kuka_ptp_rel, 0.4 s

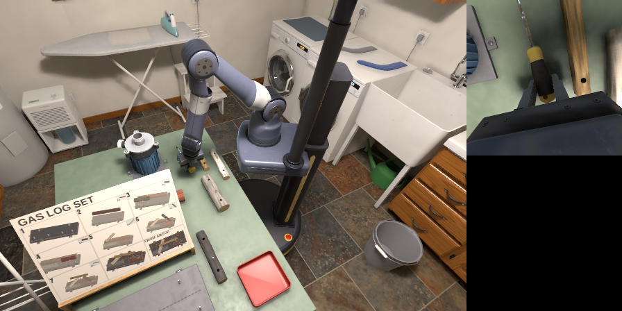R joints -25 55 111 -53 19 -45, 395 95 810, 14 -22 -96, -85 -53 0, 33. Torso joints 572. Base. Camera 197 848 1724, 0 -68 -74, -100 -4 5

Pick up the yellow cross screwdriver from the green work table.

PTP_REL {A1 7.76, A2 -7.79, A3 -1.24, A4 43.01, A5 3.72, A6 -46.70}
GRIP(0.3)
